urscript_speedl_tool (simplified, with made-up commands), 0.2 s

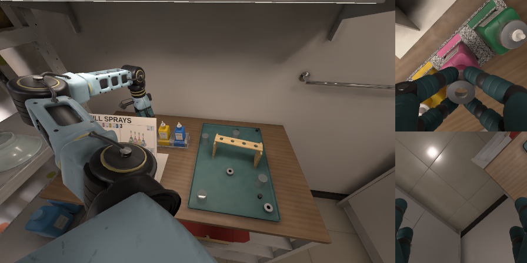R 505 252 40, 0 100 0, -58 0 82, 112, tips 19 -66 131, 19 66 131, -19 66 131, -19 -66 131. L -250 458 576, 0 100 0, -66 0 75, 4, tips 19 10 130, 19 -11 130, -19 -10 130, -19 10 130. Base. Head 55 43. Camera 606, 0 68 73, 100 0 0

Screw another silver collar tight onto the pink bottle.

right: speedl(in_tool([-0.002, 0.001, 0.001, 0.00, 0.00, 0.00]), a=5)
right: rq_move(0)
right: set_thumb([0.000, 0.000, 0.000])
right: set_index([0.000, 0.000, 0.000])
right: set_middle([0.000, 0.000, 0.000])
right: set_ring([0.000, 0.000, 0.000])
left: speedl(in_tool([-0.002, -0.002, 0.032, 0.00, 0.00, 0.00]), a=5)
left: rq_move(255)
left: set_thumb([0.000, 0.000, 0.000])
left: set_index([0.000, 0.000, 0.000])
left: set_middle([0.000, 0.000, 0.000])
left: set_ring([0.000, 0.000, 0.000])
set_base([0.000, 0.000, 0.00])
set_head([0.00, 0.00])
